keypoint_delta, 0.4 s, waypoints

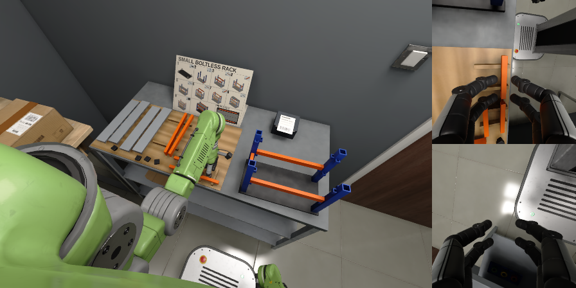R 250 1108 -29, 19 98 -8, -98 19 2, 40, tips 18 -28 147, 18 28 147, -18 28 147, -18 -28 147. L -35 718 365, -8 97 -21, -33 -22 -92, 22, tips 18 19 147, 18 -19 147, -18 -19 147, -18 19 147. Base. Head 20 55. Camera 1625, 0 82 57, 100 0 0

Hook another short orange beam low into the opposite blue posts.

R500500500505499499496501500t500500501i500500500m500500500r500500500 L494553489498498497501500505t500500500i500500500m500500500r500500500 B500500500
